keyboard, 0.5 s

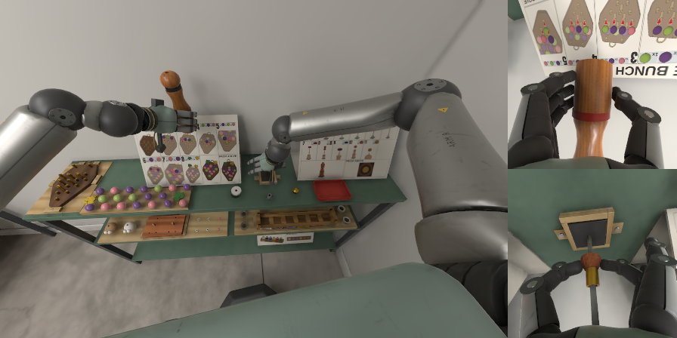R 63 568 495, -6 89 45, -100 -4 -5, 23, tips 0 -23 129, 23 82 144, 0 18 131, -23 84 142. L -242 333 514, 25 53 81, -96 0 29, 52, tips 0 36 145, 23 -31 146, 0 -33 146, -23 -30 146. Base. Camera 635, 0 76 65, 100 0 0

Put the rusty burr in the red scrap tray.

R> r75 x15 index 0 -3 1 ring 0 -3 0 L> x15
